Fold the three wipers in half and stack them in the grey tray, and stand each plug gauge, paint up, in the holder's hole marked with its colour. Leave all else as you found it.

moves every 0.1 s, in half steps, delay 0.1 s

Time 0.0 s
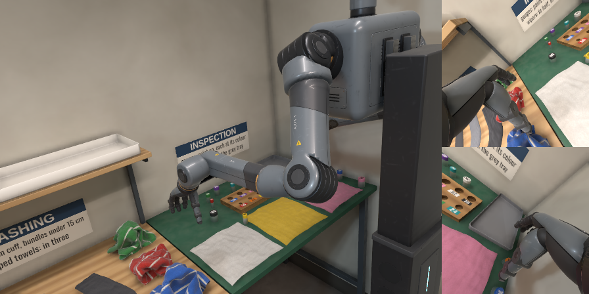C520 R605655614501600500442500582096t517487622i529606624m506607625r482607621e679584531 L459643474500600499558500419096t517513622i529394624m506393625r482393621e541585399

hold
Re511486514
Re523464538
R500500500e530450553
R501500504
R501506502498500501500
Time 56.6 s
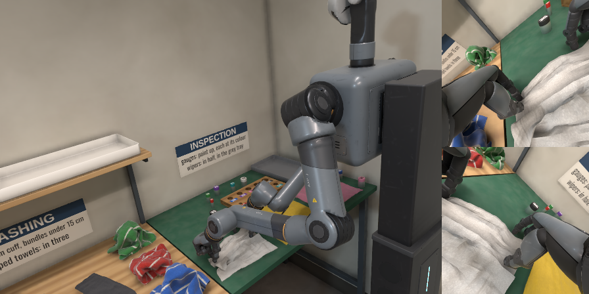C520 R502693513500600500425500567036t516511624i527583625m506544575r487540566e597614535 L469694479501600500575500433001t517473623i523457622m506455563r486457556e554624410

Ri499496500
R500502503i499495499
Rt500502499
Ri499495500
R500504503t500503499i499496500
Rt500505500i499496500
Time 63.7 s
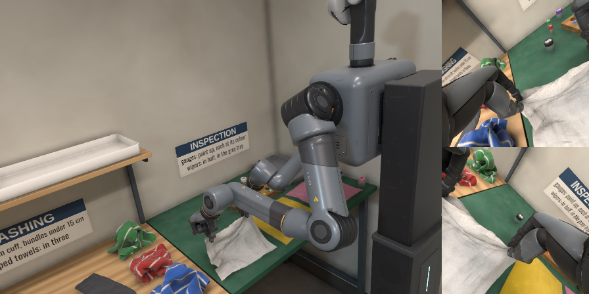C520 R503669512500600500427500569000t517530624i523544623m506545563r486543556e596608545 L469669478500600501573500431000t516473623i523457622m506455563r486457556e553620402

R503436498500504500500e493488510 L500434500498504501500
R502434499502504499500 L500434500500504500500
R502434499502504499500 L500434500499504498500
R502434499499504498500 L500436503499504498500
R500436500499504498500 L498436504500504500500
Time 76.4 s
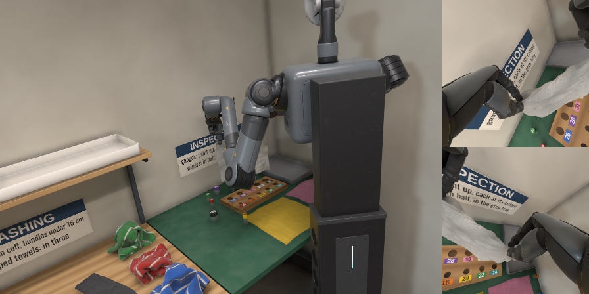C520 R533623598500600500490500600000t517530624i523544623m506545563r486543556e624593583 L485623594500600500510500400000t517473623i523457622m506455563r486457556e505626499

hold
hold
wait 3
Re496522485
Re491548464
R500498500e485560451
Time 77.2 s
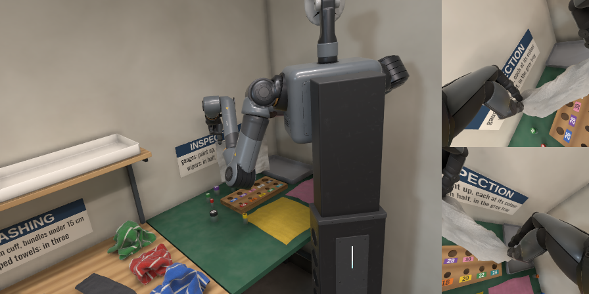C520 R533623598500600500490500599000t517530624i523544623m506545563r486543556e624595582 L485623594500600500510500400000t517473623i523457622m506455563r486457556e505626499

Re483558448
Re479554446
Re478548444
Re480536450
R500500500
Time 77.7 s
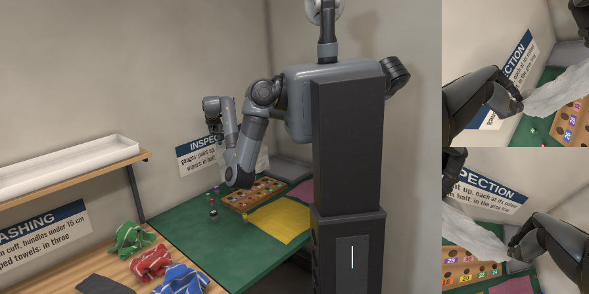C520 R533623598500600500490500599000t517530624i523544623m506545563r486543556e619609568 L485623594500600500510500400000t517473623i523457622m506455563r486457556e505626499

hold
hold
hold
hold
R504500502501502502500 L504500505500502500500
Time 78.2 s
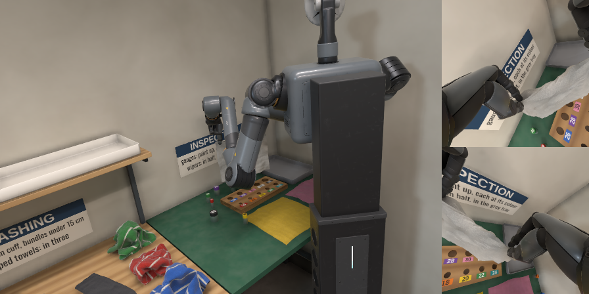C520 R533623598500600500490500599000t517530624i523544623m506545563r486543556e617611565 L485623594500600500510500400000t517473623i523457622m506455563r486457556e505626499

R508500504501504502500e510498507 L510500510500504500500
R513502508501506502500e515496514 L517500520501506502500
R521502512501508502500e519496516 L523502528503510500500
R528502517502510503500e526494518 L531502537503514500500
R532504519502512503500e530492520 L537502542504516502500
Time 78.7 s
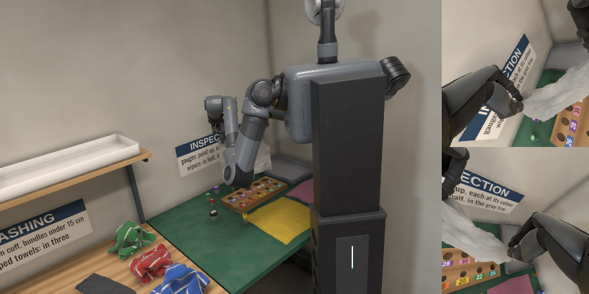C520 R536623600499600501495498600000t517530624i523544623m506545563r486543556e620611567 L489623599500600501504501400000t517473623i523457622m506455563r486457556e504626502

R532504519502514503500e528496514 L539502545504516502500
R533502520504514502500 L538502544504516502500
R533502520504514502500 L539502545504516502500
R533504520502516503500 L539502545504516502500
R532504519502514503500 L539502545504516502500
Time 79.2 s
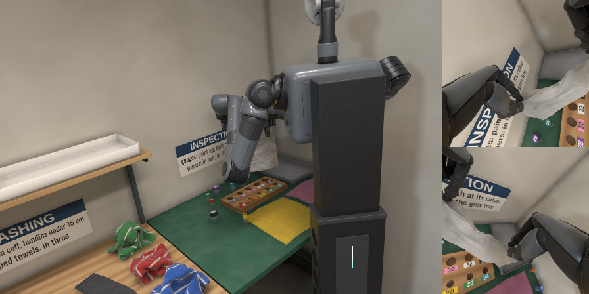C520 R545624606496600505508495600000t517530624i523544623m506545563r486543556e628611569 L500624611498600505489504401000t517473623i523457622m506455563r486457556e501626511

R533504517504514502500 L538504544504518502500
R534504519505514504500 L538504544503518500500
R533502520504514505500 L539502545503516500500
R533504520502514503500 L539502545504516502500
R532504519504514502500 L539502545504516502500
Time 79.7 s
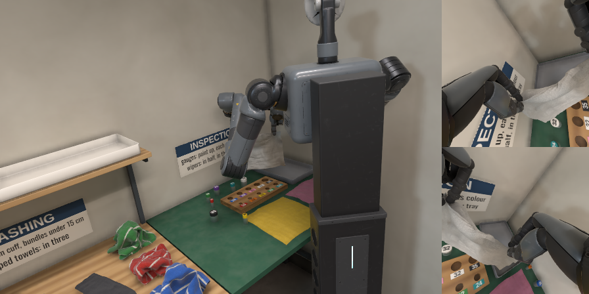C520 R554625611493599509522493597000t517530624i523544623m506545563r486543556e633613568 L510625624498600507473506404000t517473623i523457622m506455563r486457556e500625521

R533504520504514502500 L539502545506516501500
R532502519502514503500 L538502544506516501500
R533502517502514503500e520502500 L538502544504516502500
R532502519504514502500 L537502542504516502500
R528502517504512502500 L532502539503514500500
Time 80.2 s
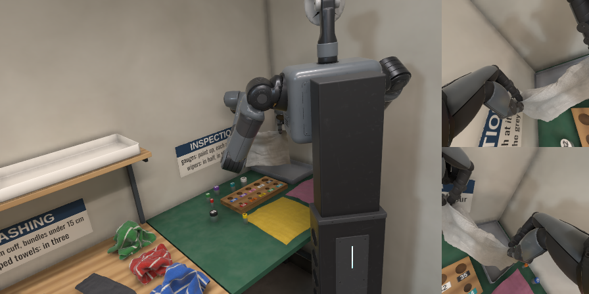C520 R562626616492599513534491593000t517530624i523544623m506545563r486543556e639615567 L520626636497599511458509409000t517473623i523457622m506455563r486457556e500624532

R522504513502510503500 L526502531503512500500
R516502508502508503500 L518500521503508500500
R509500506 L512500513503504500500
hold
hold
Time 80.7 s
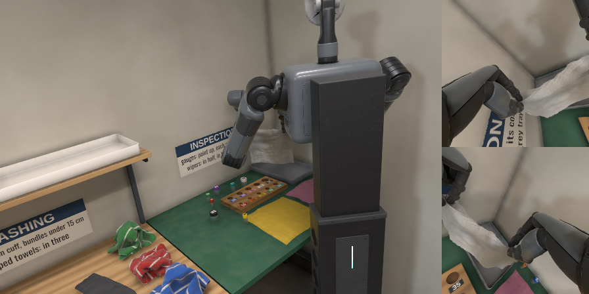C520 R567626619491598515541489591000t517530624i523544623m506545563r486543556e642615566 L526626643497599513451510413000t517473623i523457622m506455563r486457556e501622539

hold
hold
hold
hold
hold
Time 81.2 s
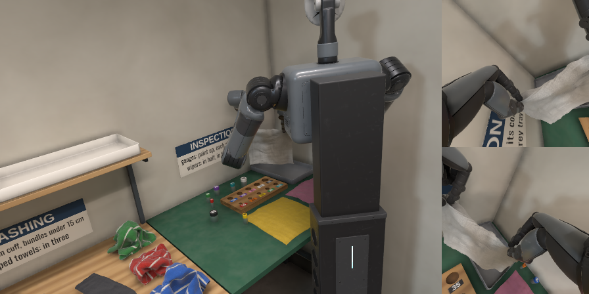C520 R567626619491598515541489591000t517530624i523544623m506545563r486543556e642615566 L526626643497599514451511413000t517473623i523457622m506455563r486457556e501622539

hold
hold
hold
L500500500500502500500
hold
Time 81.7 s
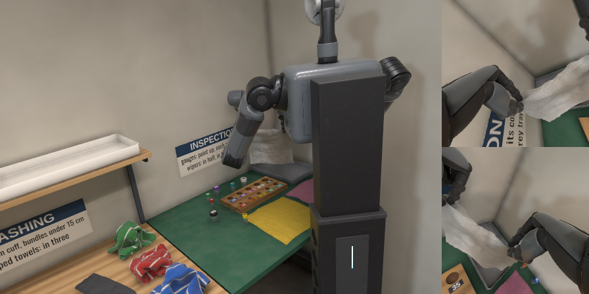C520 R567626619491598515541489591000t517530624i523544623m506545563r486543556e642615566 L526626643498599514451511413000t517473623i523457622m506455563r486457556e501622539

L500498500
hold
hold
R502500499
hold
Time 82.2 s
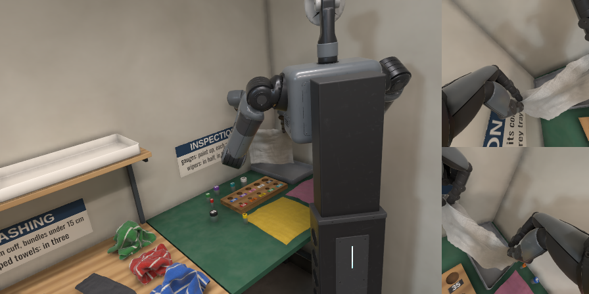C520 R567626619491598515541489591000t517530624i523544623m506545563r486543556e642615566 L526626643498599514451511414000t517473623i523457622m506455563r486457556e501622539

hold
hold
hold
hold
hold
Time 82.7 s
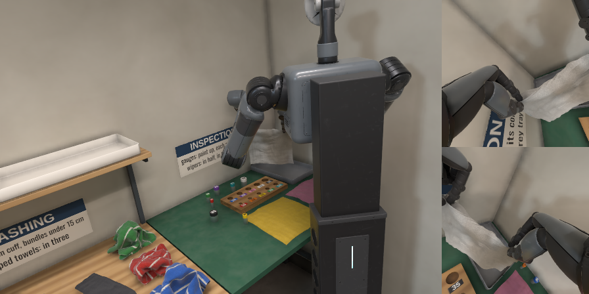C520 R567626619491598515541489591000t517530624i523544623m506545563r486543556e642615566 L526626643498599514451511414000t517473623i523457622m506455563r486457556e501622539

hold
hold
hold
hold
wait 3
Re494506492
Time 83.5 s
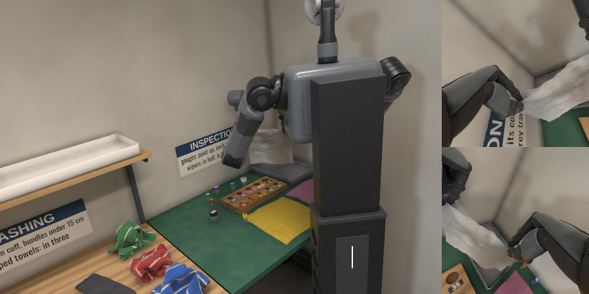C520 R567626619491598515541489591000t517530624i523544623m506545563r486543556e642615566 L526626643498599514451511414000t517473623i523457622m506455563r486457556e501622539

Re480520473
Re468530454
R499500498e462532446
Re461526449
R500500500
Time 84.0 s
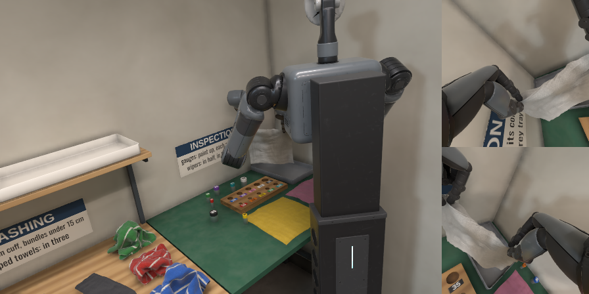C520 R567626619491598515541490591000t517530624i523544623m506545563r486543556e636621558 L526626643498599514451511414000t517473623i523457622m506455563r486457556e501622539

hold
hold
R504500502500502500500 L505502504
R506502505500504500500 L510502507500502500500
R512502509501506502500 L518502514500504500500
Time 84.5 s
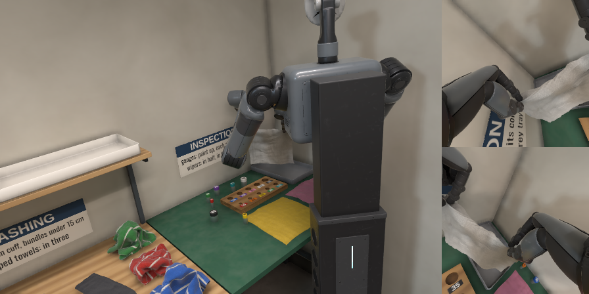C520 R567626619492598515542490590000t517530624i523544623m506545563r486543556e633622554 L526626643498599514451511414000t517473623i523457622m506455563r486457556e501622539

R516504511501506502500 L524504519501508502500
R524506515503508500500 L530506527501510502500
R526508518503508500500 L536506531503510500500
R526508518501510502500 L540506533503510500500
R526506518501510502500 L540506533503510500500
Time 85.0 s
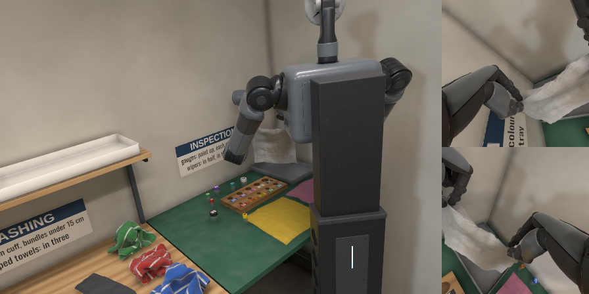C520 R573628623492598518548488587000t517530624i523544623m506545563r486543556e636623554 L534628650498599515444511418000t517473623i523457622m506455563r486457556e503621545

R527506520503510500500 L540506533502512499500
R527508520503510500500 L540508533502512499500
R526508518501510502500 L540508533503512500500
R526506518501510502500 L538506534503512500500
R527506520503510500500 L540506533503510500500
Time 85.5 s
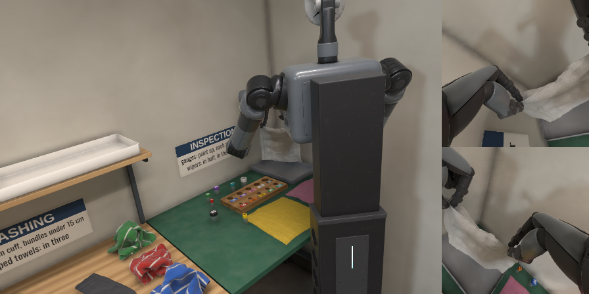C520 R580630628492598520556488582000t517530624i523544623m506545563r486543556e638623553 L545630659499599516435512425000t517473623i523457622m506455563r486457556e507618554

R527508520503510500500 L540506533503510500500
R529508518503510500500 L540506533503512500500
R526508518503510500500 L538506534503512500500
R526506518501510502500 L539508531503512500500
R526506518501510502500 L536506531503510500500
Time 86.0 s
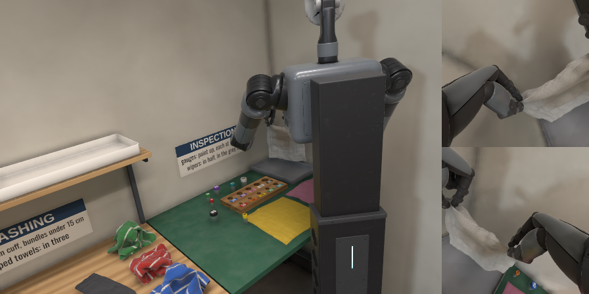C520 R587632634494597523563486576000t517530624i523544623m506545563r486543556e640624553 L555632668501598518428513432000t517473623i523457622m506455563r486457556e512614563

R522506516503508500500 L532504529503508500500
R517504512503506500500 L527504522502508499500
R513502508501506502500 L519502516500506500500
R509502506 L512500509
L505500504
